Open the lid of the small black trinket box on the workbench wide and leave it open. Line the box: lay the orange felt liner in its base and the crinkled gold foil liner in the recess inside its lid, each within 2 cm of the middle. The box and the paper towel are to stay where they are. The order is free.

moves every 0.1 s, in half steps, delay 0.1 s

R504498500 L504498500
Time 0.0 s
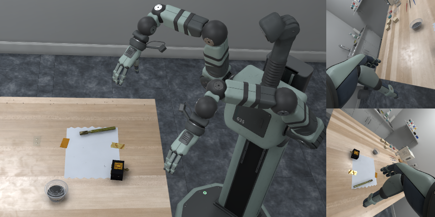C542 R500798619500600500437500423081t513490603i518589604m503590605r489590602e572742622 L542802524500600501563499577081t513510603i518411604m503411605r489410602e625757555

Rm500499500
Ri498500500m500484499r500491501
Ri496500500m500463488r500464495 L504500502
R502498501i496500500m501453468r502447472
Ri497500500m502466463r502458456
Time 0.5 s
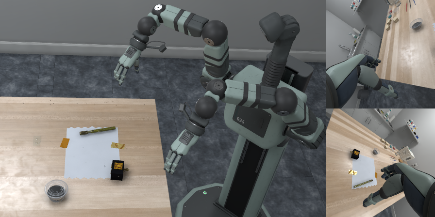C542 R500798619500600500437500423072t513490603i515589604m503561599r489564601e572742622 L542802524500600501563499578081t513510603i518411604m503411605r489410602e625757555

Rr502482465
Rr501497483
Rm500499495r500499494
Rm500500496r500500495
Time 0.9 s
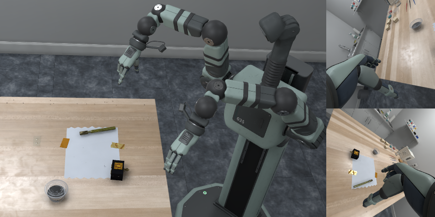C542 R499798619500600500437500423060t513489603i513589604m505537566r492534560e572742622 L542802524500600501563499578081t513510603i518411604m503411605r489410602e625757555

R505502494t500503501i500497501
R507508485t500507501i500494501e506502492
R507510485t500510501i500491501e507500494
Rt500511500i500490500
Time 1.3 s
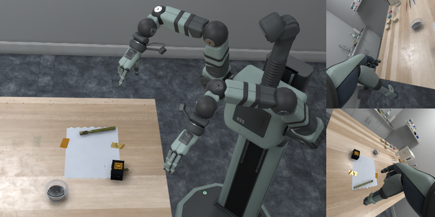C542 R500799617500600500437500423053t513494604i513584605m505537563r491534556e572742621 L542802524500600501563499578081t513510603i518411604m503411605r489410602e625757555

R504500500t500511500i500490500
Rt500511500i500490500
Rt500511500i500489500
Rt500511500i500489500
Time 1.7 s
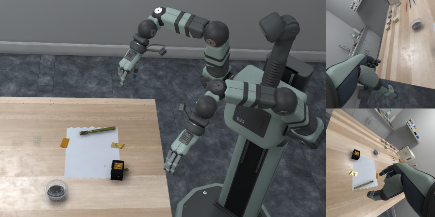C542 R500799616500600500437500423033t513508605i513571605m505537563r491534556e573742621 L542802524500600501563499578081t513510603i518411604m503411605r489410602e625757555

R504496500t499500500i500498500
R507496499t501513498i501486498m500500498r500500499
Rt500499500i500499500m500500499r501500500
Rt500501500i499498500m500500501r501500500
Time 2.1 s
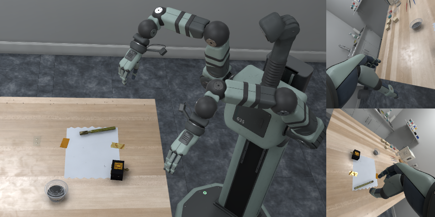C542 R500799616500600500437500423017t513518604i513559605m505537562r492534555e573742621 L542802524500600501563499578081t513510603i518411604m503411605r489410602e625757555

Rt500501500i500499500m500500501r500500501
Rt502522494i503479494m500500499r499500498
Rt500501500i500500501m501500500r499500500
R501500498t499496501m500500501
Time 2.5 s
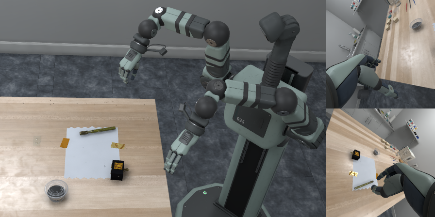C542 R500799616500600500437500423002t514528602i515549603m505537562r492534555e573742621 L542802524500600501563499578081t513510603i518411604m503411605r489410602e625757555

R496506494i498511502m500500501r500500501
R491516487e492502499
R486526478499498502500e488502501
R482536472e485504500
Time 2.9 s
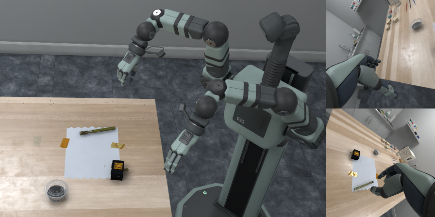C542 R499802614500600500437500422016t512519604i513559605m505537563r491534555e572742621 L542802524500600501563499578081t513510603i518411604m503411605r489410602e625757555

R478546466499498502500e481506498
R477556459501498503500e479506497
R479564453500498504500e477508498
R484570449502496505500e475508497
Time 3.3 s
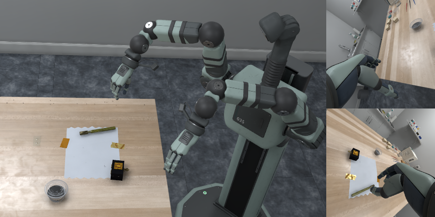C542 R493812606498600500438499421017t512519604i513560605m505537563r491534555e569743621 L542802524500600501563499578081t513510603i518411604m503411605r489410602e625757555

R488576444504494506500e473510497
R496578441507492510500e473510497
R504580438508492510500e473512497
R513578438508490510500e472512498
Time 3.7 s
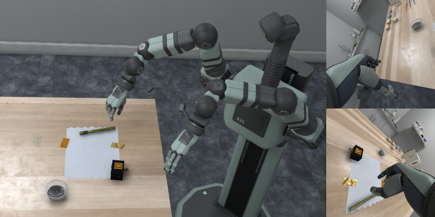C542 R491829594493600503442499418017t512519604i513560605m505537563r491534555e564745621 L542802524500600501563499578081t513510603i518411604m503411605r489410602e625757555

R522576437509488513500e470514498
R530568439510484516500e472512498
R537560438511482518500e472512498
R542548440512480523500e474514499
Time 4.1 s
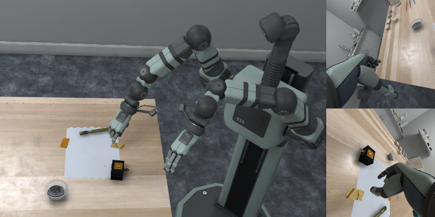C542 R494845581483598510451500413017t512519604i513560605m505537563r491534555e558747621 L542802524500600501563499578081t513510603i518411604m503411605r489410602e625757555

R548534443511478525500e477512498
R549522445511476525500e478512499
R546512451510476526500e475514502
R540502459508476530500e472516505
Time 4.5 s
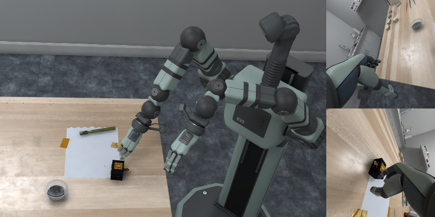C542 R503851569465593513466500406016t512519604i513559605m505537563r491534555e554750621 L542802524500600501563499578081t513510603i518411604m503411605r489410602e625757555

R533492466508476532500e468516508
R528484473508478532500e470516508
R524476476508480530500e473516507
R521470479507482529500e475516506
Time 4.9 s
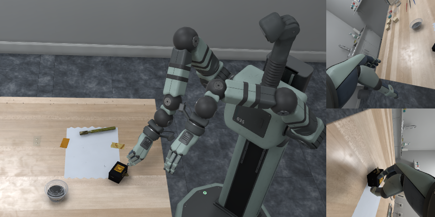C542 R509849562443581510482500402017t512519604i513560605m505537563r491534555e548752623 L542802524500600501563499578081t513510603i518411604m503411605r489410602e625757555

R517468481504484526500e479514508
R516468485503486523500e481512507
R512470488502490521500e485510504
R510476493500492515500e490508502
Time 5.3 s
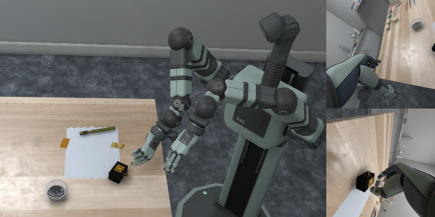C542 R511842558428569505493500400017t512519604i513560605m505537563r491534555e544755625 L542802524500600501563499578081t513510603i518411604m503411605r489410602e625757555

R507484494500494511500e493506501
R503490497e496504500
R503494499e499502497
Re499502497
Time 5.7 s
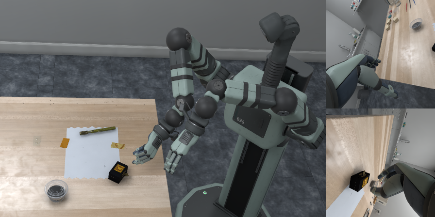C542 R512839557424564503497500400017t512519604i513560605m505537563r491534555e542756626 L542802524500600501563499578081t513510603i518411604m503411605r489410602e625757555

hold
hold
R504528502
R504554502
R504562502
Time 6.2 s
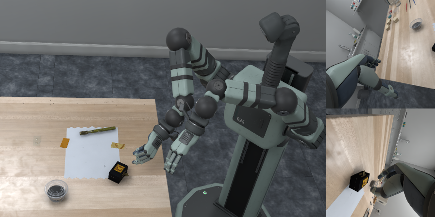C542 R512841557424565503496500400017t512519604i513560605m505537563r491534555e542756625 L542802524500600501563499578081t513510603i518411604m503411605r489410602e625757555

R502550501
R504530502
hold
hold
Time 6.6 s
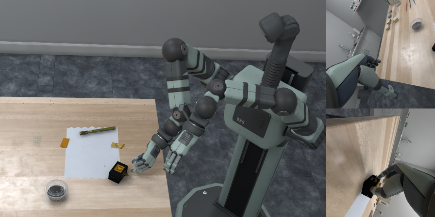C542 R512852557424565502497500400017t512519604i513560605m505537563r491534555e539762618 L542802524500600501563499577081t513510603i518411604m503411605r489410602e625757555

hold
R498514505
R491528511
R487530514
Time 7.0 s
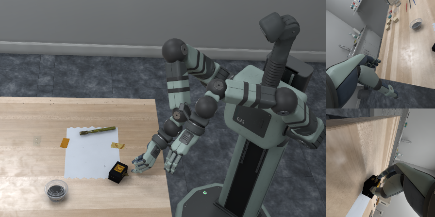C542 R512853558424565502497500400017t512519604i513560605m505537563r491534555e538763618 L543802524500600501563499578081t513510603i518411604m503411605r489410602e625757555

R489520515
R492510514499500502500
R492504514
R492500512
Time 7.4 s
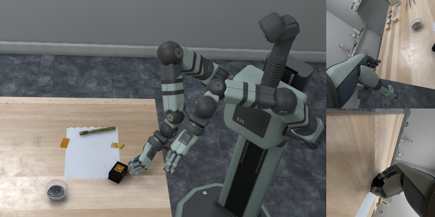C542 R508858561424564502497500400017t512519604i513560605m505537563r491534555e535766619 L542802524500600501563499577081t513510603i518411604m503411605r489410602e625757555

R491498511
R491498511e486506522
R490498513
R490498513
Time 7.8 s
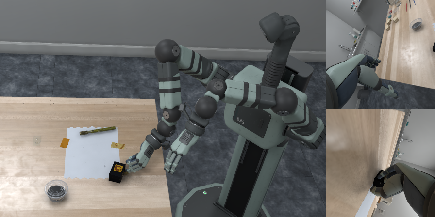C542 R506858563423564503497500400017t512519604i513560605m505537563r491534555e533767623 L542802524500600501563499578081t513510603i518411604m503411605r489410602e625757555

R495496511
R513494506
R533494500t501502500i500499500
R543492488t501504500i500496500
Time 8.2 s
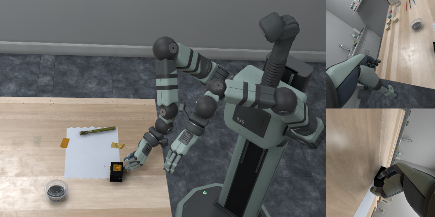C542 R505858565423564502496500400017t512519604i513560605m505537563r491534555e532766626 L542802524500600501563499578081t513510603i518411604m503411605r489410602e625757555

R540492479t500501500i500500501
R528492467t500505499i500496499m500500498r500500499
R516492459t500501500i500499500m499500500r501500500
R509492460t500501500i500497500m499500500r501500500
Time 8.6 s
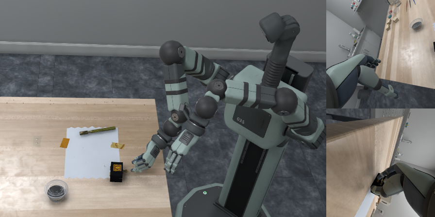C542 R513857560423564502497500400011t513523604i513557605m505537562r491534555e538764615 L543802524500600501563499578081t513510603i518411604m503411605r489410602e625757555

R509494467t500503499i500495499m500500499r500500498
R507496479t500500501i500499500m501500500r499500500
R503496493
Rt500499501m500500501
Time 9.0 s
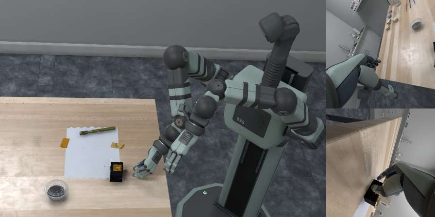C542 R513856554423564503496500400008t513524604i513554605m505536561r492534554e540765612 L542802524500600501563499578081t513510603i518411604m503411605r489410602e625757555

Rr500500501
hold
hold
R500502500500496500500t500505499i500497500
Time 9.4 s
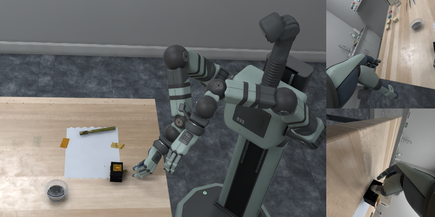C542 R513856554423564502497500400010t513523605i513555605m505536562r491534556e540765612 L542802524500600501563499578081t513510603i518411604m503411605r489410602e625757555

R497504501500490500500t500507499i500496500
R495506502t500506500i500495500
R494504504t500504500i500495500
R497506503t500504500i501495500
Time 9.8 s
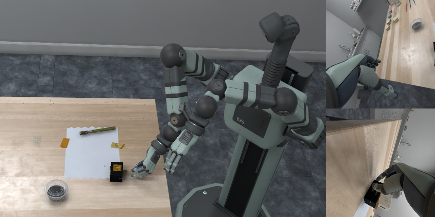C542 R512857554423564499501500400001t513530605i513550605m505536562r491534556e537766615 L542802524500600501563499578081t513510603i518411604m503411605r489410602e625757555

R496504500t500504500i501495500e487512505
R487504501t500504500i501495500
R478504501t499504500i500495500
R476504500t500501499i500498499
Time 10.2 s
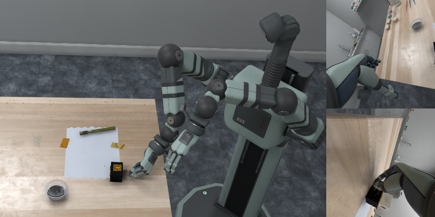C542 R508858554423564499501500400000t513534605i514545606m505536562r491534556e535767617 L542802524500600501563499578081t513510603i518411604m503411605r489410602e625757555

R480500500t501506498i501493498m500500499r500500498
R489492500t501507498m500500497
R496486500t500505499i501495499r500500497
R500478500m500500497
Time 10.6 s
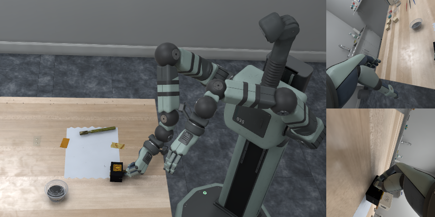C542 R505858554423564499501500400000t513535604i514544606m505537560r491534554e533768619 L542802524500600501563499577081t513510603i518411604m503411605r489410602e625757555

R497470501m500500498r500500498
R496464500t500505498i500495498r500501498
R489462500m500500499
R482462501
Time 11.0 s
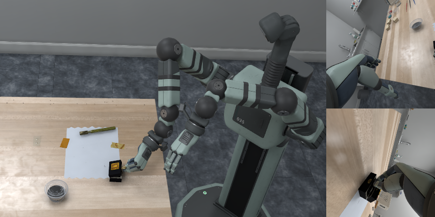C542 R504852554423564499501500400000t512535604i514543605m505537558r491534551e534765622 L542802524500600501563499578081t513510603i518411604m503411605r489410602e625757555

R476464500
R468468499i501496499
R463474499t501504499
R461480500
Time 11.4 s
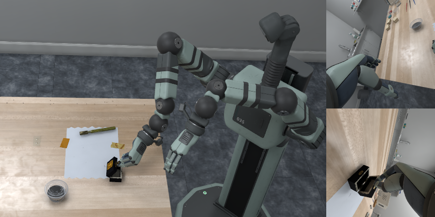C542 R498845554423564499501500400000t512535604i514544606m505537557r491535551e535762628 L542802524500600501563499578081t513510603i518411604m503411605r489410602e625757555

R462488501
R462496502e481518513
R464500501t500504498
R470494499
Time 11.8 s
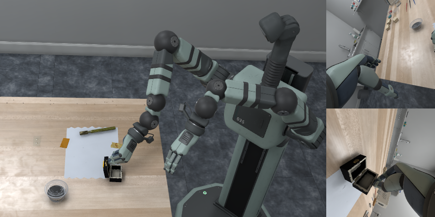C542 R489843554423564500501500400000t513534604i514543606m505537557r491535551e532764632 L542802524500600501563499578081t513510603i518411604m503411605r489410602e625757555

R478484499
R491486500
hold
Ri501497499
